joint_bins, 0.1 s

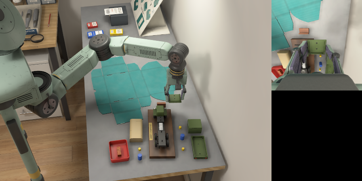R joints -26 101 82 80 81 99 62, 788 -153 108, 0 0 -100, 88 -47 0, 57. Torso joints 600. Base. Camera 145 -1025 1183, 33 64 -69, 88 -47 -2

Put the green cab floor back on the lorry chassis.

127 130 125 140 124 129 117 104 128 128 128 128
